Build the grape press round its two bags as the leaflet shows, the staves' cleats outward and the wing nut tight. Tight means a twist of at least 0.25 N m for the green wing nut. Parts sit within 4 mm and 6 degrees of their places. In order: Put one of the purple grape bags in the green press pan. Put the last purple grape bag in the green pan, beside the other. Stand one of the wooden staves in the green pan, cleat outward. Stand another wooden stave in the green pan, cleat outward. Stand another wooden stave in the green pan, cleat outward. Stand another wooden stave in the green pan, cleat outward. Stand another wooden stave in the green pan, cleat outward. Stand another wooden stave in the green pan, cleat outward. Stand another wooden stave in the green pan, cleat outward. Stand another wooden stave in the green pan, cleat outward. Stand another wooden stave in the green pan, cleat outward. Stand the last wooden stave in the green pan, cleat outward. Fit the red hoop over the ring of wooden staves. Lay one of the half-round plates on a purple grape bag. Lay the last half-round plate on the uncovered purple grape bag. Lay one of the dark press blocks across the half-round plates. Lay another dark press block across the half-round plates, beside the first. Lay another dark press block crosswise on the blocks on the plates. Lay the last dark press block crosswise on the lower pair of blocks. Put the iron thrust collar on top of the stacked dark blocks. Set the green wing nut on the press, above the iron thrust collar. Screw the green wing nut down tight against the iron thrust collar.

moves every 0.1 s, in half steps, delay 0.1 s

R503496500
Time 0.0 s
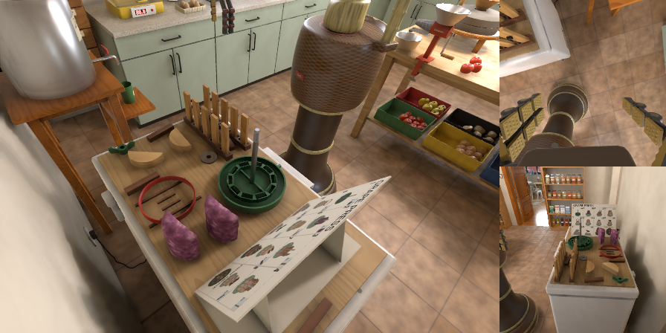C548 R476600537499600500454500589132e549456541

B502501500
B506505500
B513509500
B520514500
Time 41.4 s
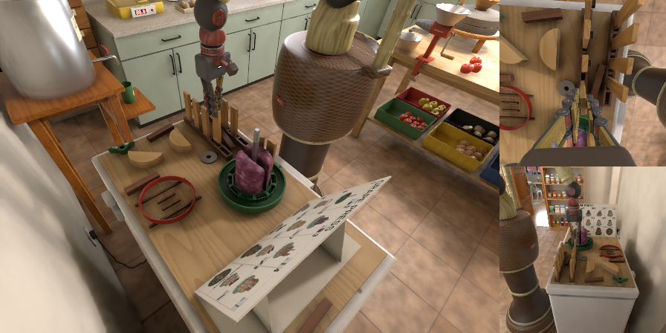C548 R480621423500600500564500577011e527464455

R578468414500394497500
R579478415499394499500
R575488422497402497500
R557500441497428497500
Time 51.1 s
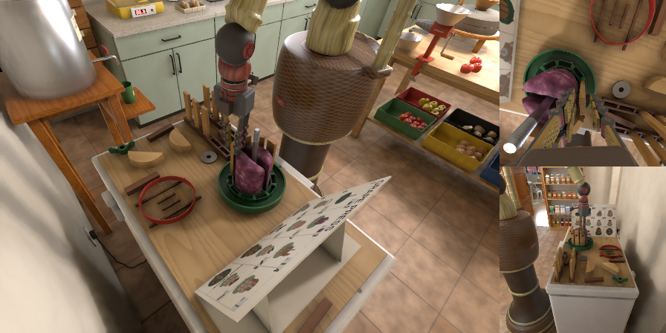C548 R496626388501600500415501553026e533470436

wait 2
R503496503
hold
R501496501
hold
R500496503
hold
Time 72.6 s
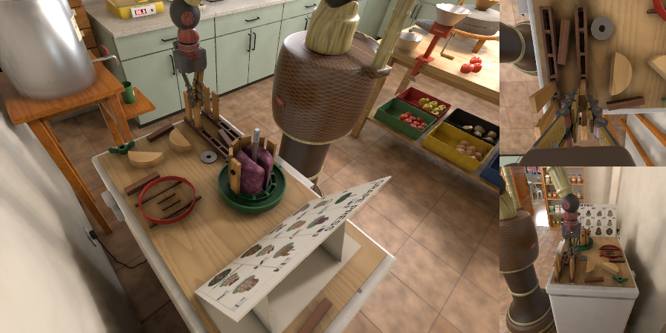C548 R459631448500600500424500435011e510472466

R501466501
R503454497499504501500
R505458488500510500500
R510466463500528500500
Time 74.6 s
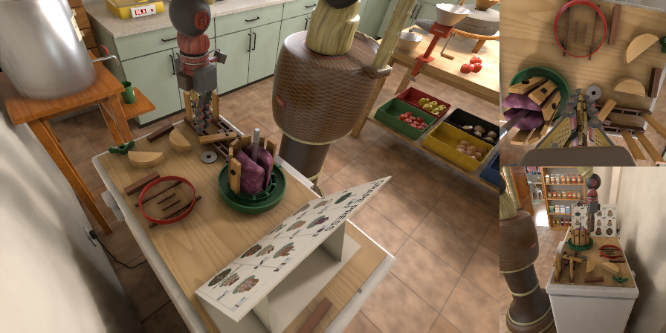C548 R473614393500600501422500562000e526468442

hold
R500502511500484500540
R498508520500464500540
R496520534499436499540
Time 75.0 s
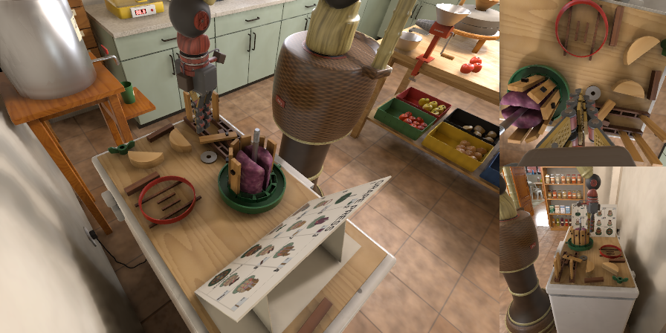C548 R473615394500600501417500556000e526468442

R495526547499412499540
R495532555499396499540
R495530555500390500540
R495530555500388500500
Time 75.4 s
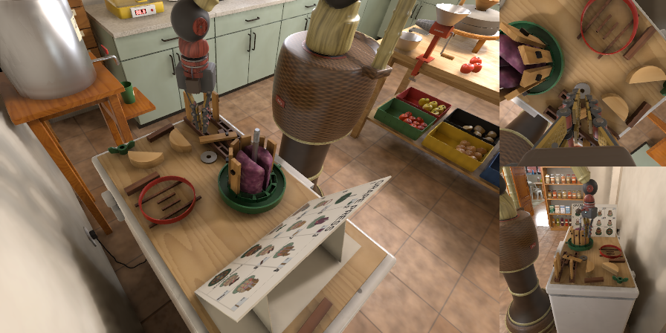C548 R472621403501600500400501498013e523469445

R495532555500388500500
R495532555499388499500
R496532557499388499500
R496534557499388501500
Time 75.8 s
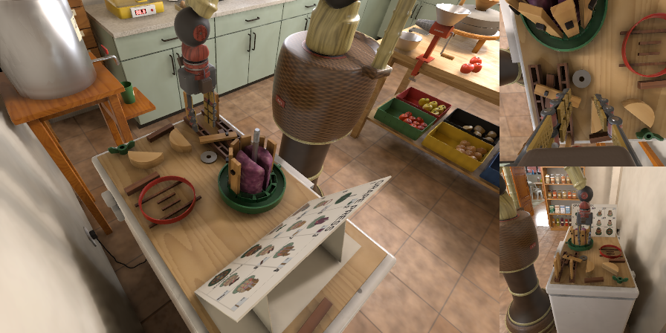C548 R470628414501600500430501428041e519472448

R496538554499388501500
R496548548500392500500
R499556542500400500500
R498552531500424500500
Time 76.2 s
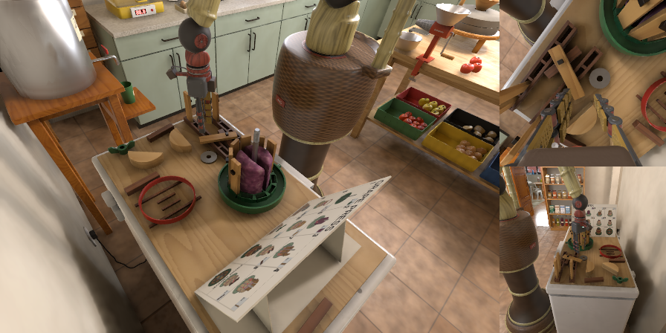C548 R469637424501600500499500400041e514476451

R499538518500452500500
R500518508499478501500
R503504506499492501500
hold
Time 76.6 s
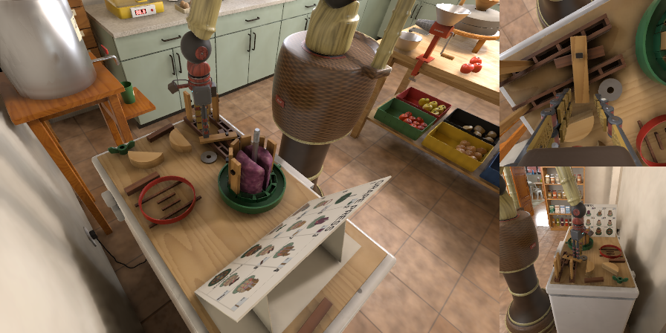C548 R469645427500600500529500404041e509481451

hold
hold
R496510502505502494512
R492524503508502488500
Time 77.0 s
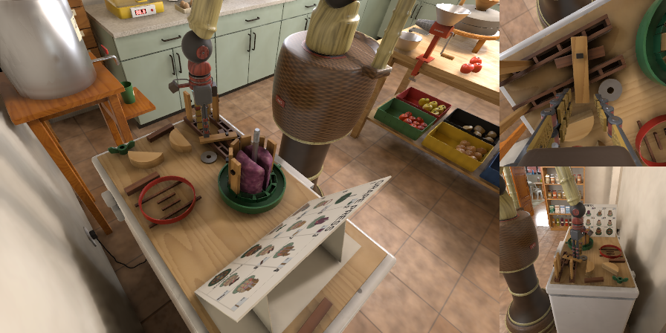C548 R469645427501600501529501404041e508482450

R494534503508502488500
R499534504
R504532504
R506526505
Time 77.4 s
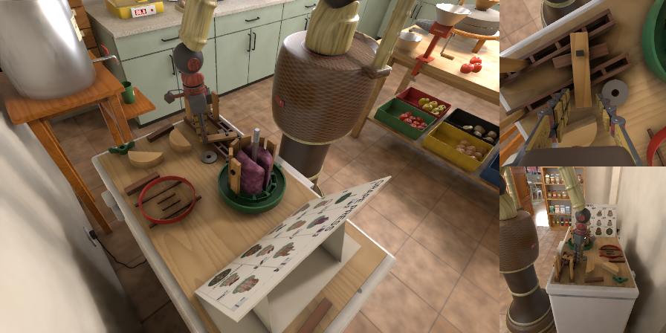C548 R468653427507600505528503404053e503489447

R504514504
hold
hold
R500498503500500500464
hold
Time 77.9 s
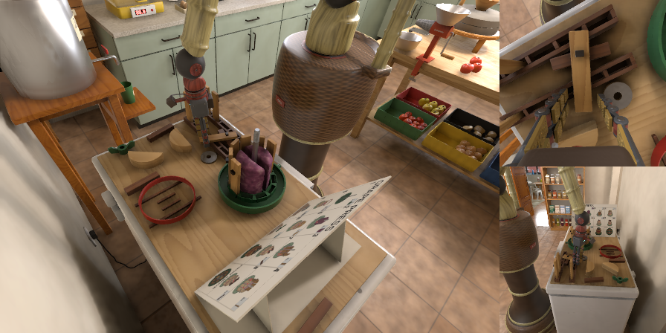C548 R468655427506600505528503404053e503491447

hold
hold
hold
hold
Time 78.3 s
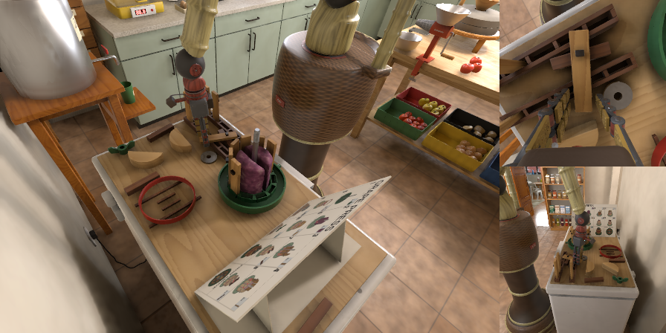C548 R468655427506600505528503404043e503491447

hold
hold
hold
hold
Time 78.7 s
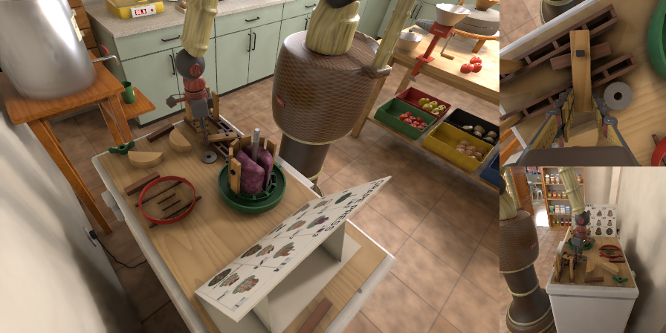C548 R468655427506600505528503404031e503491447

R500494503
R500478503
R501458501
R501446501
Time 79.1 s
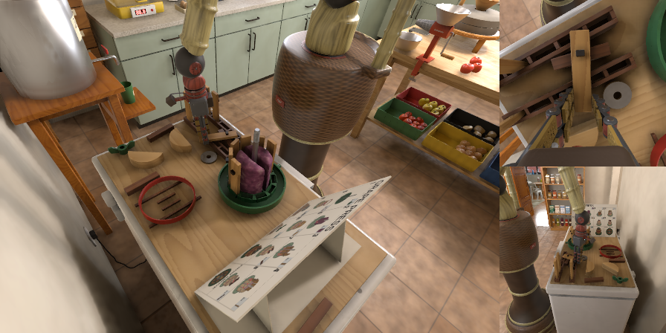C548 R468653427506600505528503404031e503490447

R501450501
R502468504
hold
hold
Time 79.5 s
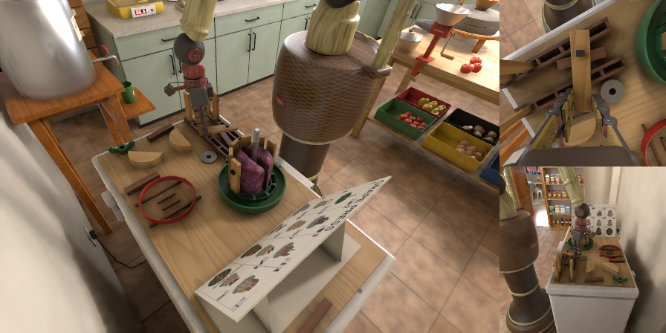C548 R469645427506600505528503404031e507483449

hold
hold
R501476501
R501460501503502503500
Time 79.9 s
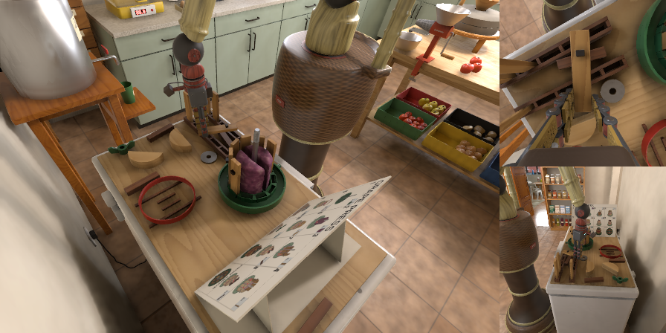C548 R468645427507600505528503404031e507484449

R497448494513512509500
R498452487525524518500
R492454476534534529500
R491460472538538535500
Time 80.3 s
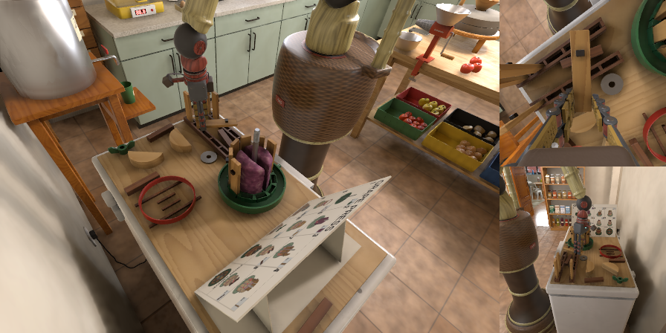C548 R468636425499599515517515403031e512478448

R488458469541542541500
R485452467543546551500
R485446464542548561500
R487444464541546568500
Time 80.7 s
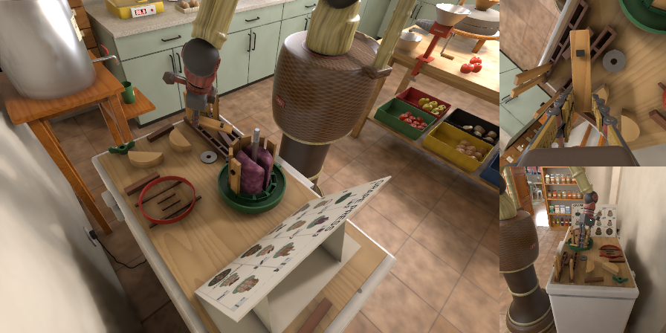C548 R465627419480587544480541411031e521481435

R489442462539542572500
R489444462537538578500
R487444461534532581500
R487442461531526584500
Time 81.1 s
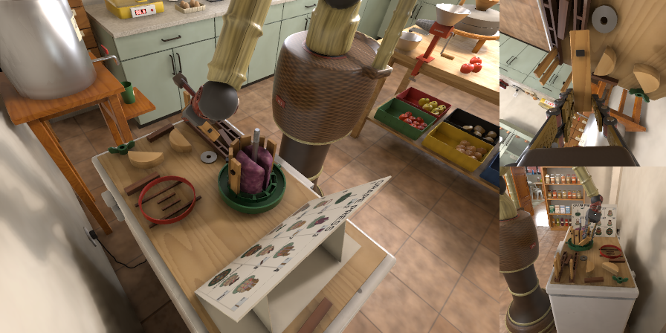C548 R463616411461557572436539434031e527493418

R490444464528520581500
R493452469524514574500
R494470478520508560500
R497502486513502539500
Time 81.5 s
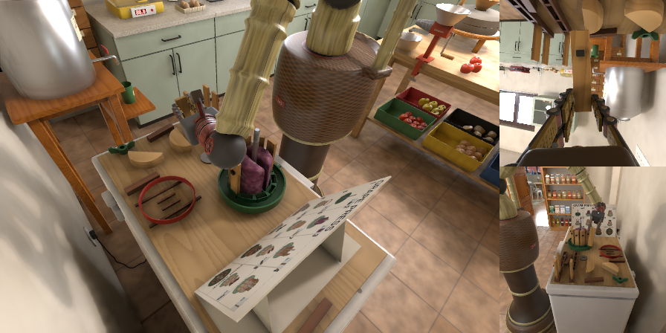C548 R460606403452520585414509449031e528511406

R498534496508500521500
R500556503
R502566504
R502570504
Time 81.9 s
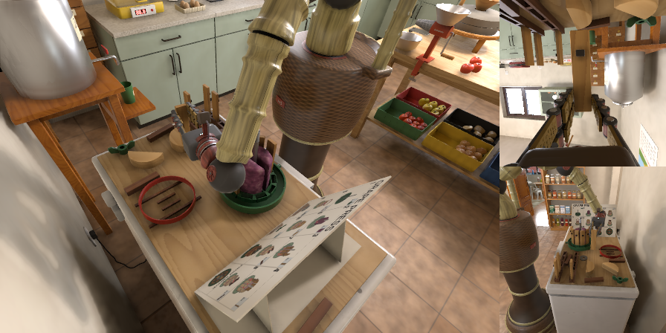C548 R460614401451509587413500450031e527525401

R502568504
R502568504
R502562504
R502548504
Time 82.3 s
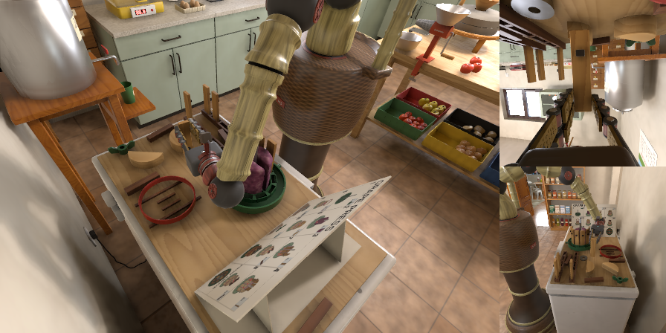C548 R460628401451509587413500450031e526538399

R500532503
R500522503
R500514503500500500517
R502506504e500526503
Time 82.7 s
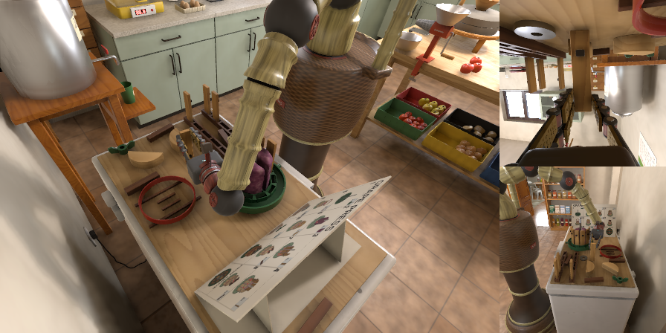C548 R460636401450509586413500450031e526545398

Re500520503
hold
hold
hold
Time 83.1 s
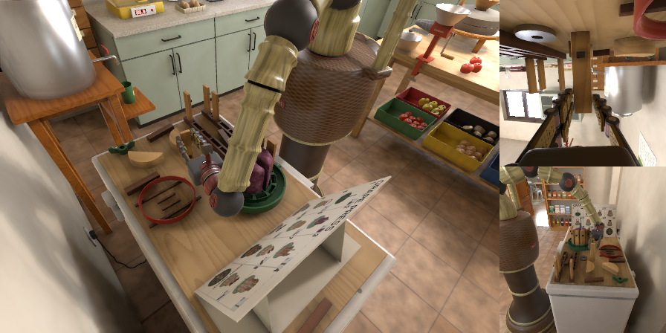C548 R460637401450508586413500450039e526547398

hold
hold
R504496498
R509496487
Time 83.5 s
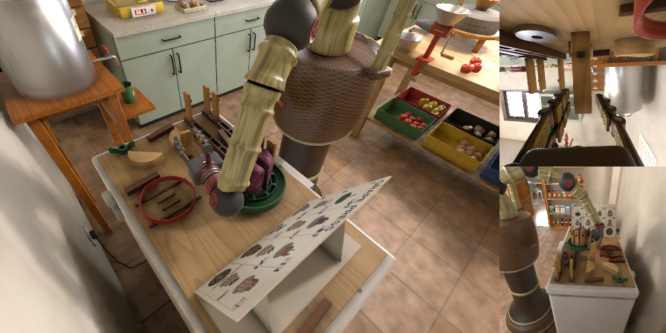C548 R460636401450508586413500450048e526547398

R518494475
R520492470
R518492475
R511494488
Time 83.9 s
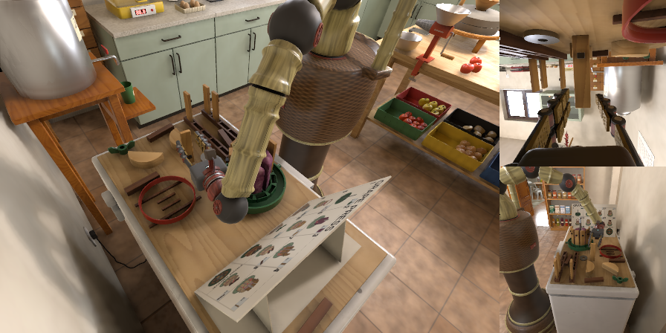C548 R463636396450508586413500450048e528549397

hold
hold
hold
hold
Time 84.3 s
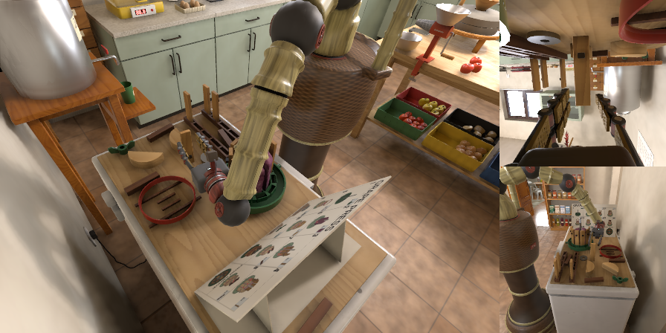C548 R464636395450508586413500450048e529549396

R500476503
R500454503
R500426503
R503410503
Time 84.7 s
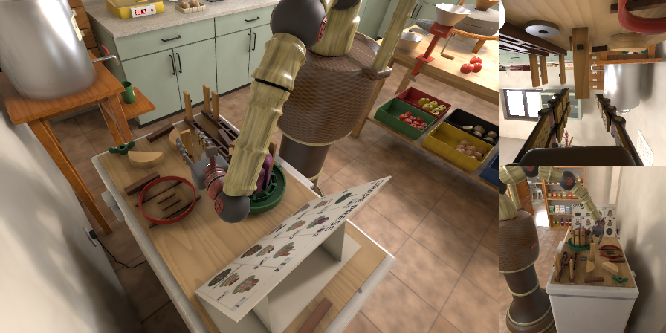C548 R464630395450508586413500450048e529545396

R501400501
R501402501
R500410503496500502500
R499424504492502503486
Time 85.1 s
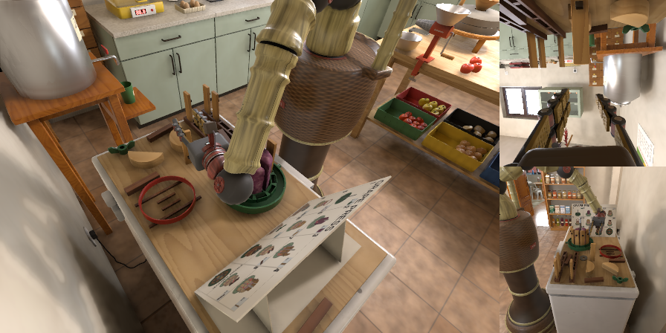C548 R464612395450509586414500450048e530529398

R497454509473506508500
R495484512451510514500
R492502514429516521500
R491512519414524521500
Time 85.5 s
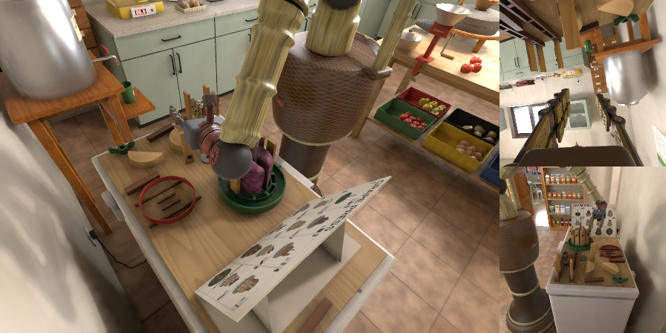C548 R463605396452525584412482455046e531514403

R492514520410532520500
R492512520411540516500
R492514517413546512500
R492512514415552509500
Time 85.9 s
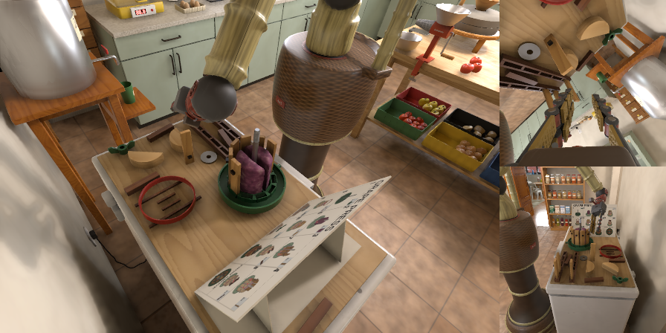C548 R461608399463566566412453497034e530494417

R493514516419558501500
R493512516423562494500
R493512516427566487500
R493512516433566484500
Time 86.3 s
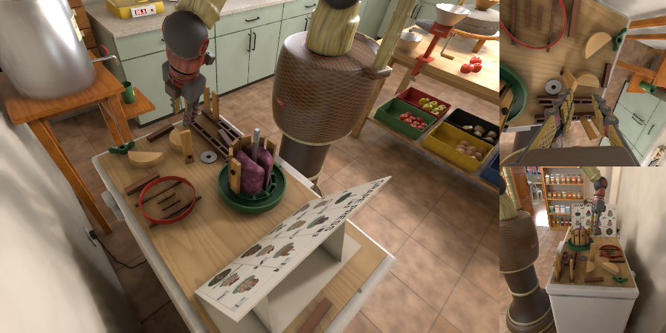C548 R459612402485595527426471561034e526478440

R493514513447556483500
R495518512463542484500
R500528506478524488500
R502536504
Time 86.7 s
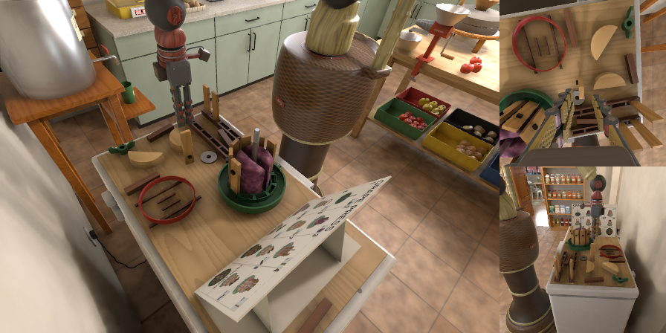C548 R457616404499600501449498586034e521477449

R503526503
hold
R502496504
R503496506
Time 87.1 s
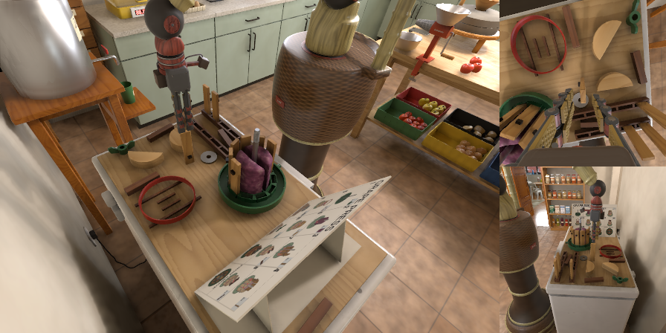C548 R457620404500600501449499586034e520479449

hold
hold
R499484501
R499474501
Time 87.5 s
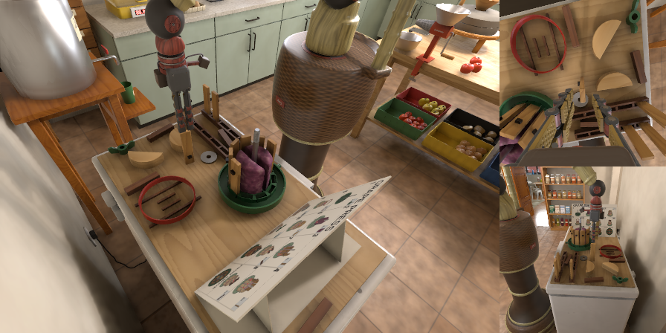C548 R457620404500600501449500586034e520478449

R500480500497498500500
R503502503
R504522504499496499500
R504530501500494500500
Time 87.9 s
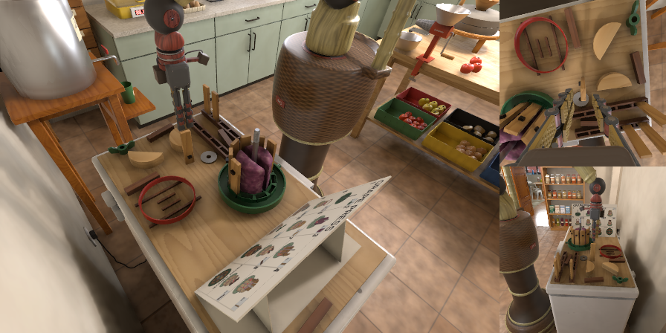C548 R457619404500600500447501585034e520478449

R504520501
hold
R502496504
hold
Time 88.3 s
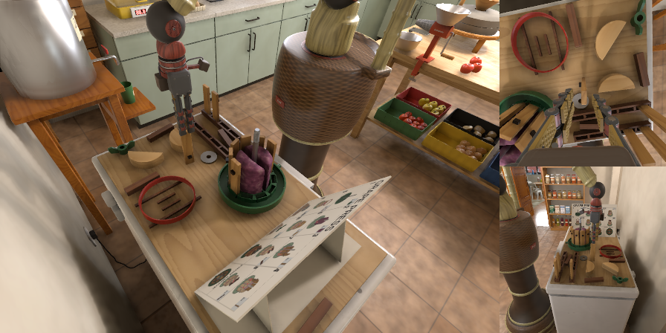C548 R458622403500600500446500584034e519480448

hold
hold
R499508501504504493500
R497518500509506487500
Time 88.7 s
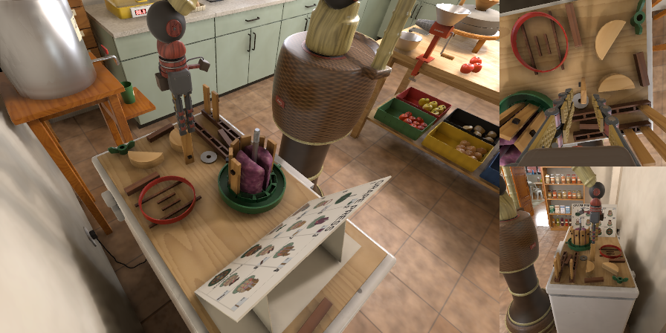C548 R458623404502600501447500584034e518481448

R493532499516506474500
R491536497521502465500
R490538499524500460500
R493536499524500460500
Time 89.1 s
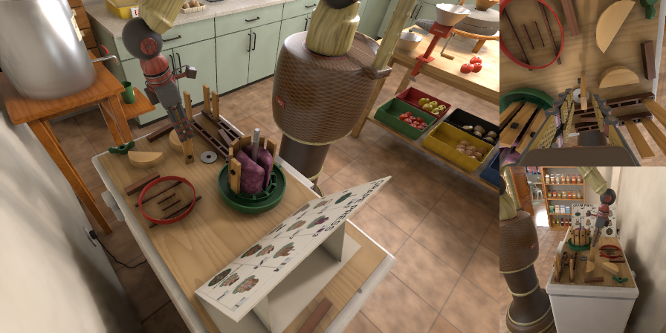C548 R456629403520597512448500586034e509490442

R494530500521502462500
R497528500521500465500
R497524500520500467500
R499524499519500468500
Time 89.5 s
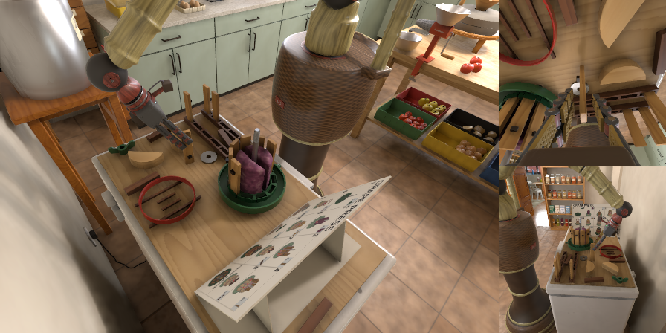C548 R454636402544586526449500586034e496511434

R497522500517500470500
R499516501512500478500
R502508504507500490500
R503496503
